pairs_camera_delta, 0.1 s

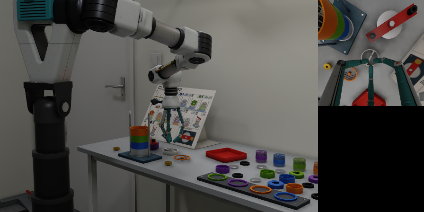R 55 152 1872, 1 99 15, 73 -11 68, 16, tips 0 -15 199, 12 7 199, -12 7 199. Base. Camera 1283, -1 -99 -14

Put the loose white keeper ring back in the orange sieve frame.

position x=-1 y=+9 z=+0 rotation rx=-0.3 ry=-0.8 rz=+0.0 grip=+8 thumb thumb_x=+0 thumb_y=-4 thumb_z=+0 index index_x=+4 index_y=+2 index_z=+0 middle middle_x=-4 middle_y=+3 middle_z=+0 | base forward=+0 left=+0 turn_left=+0.0
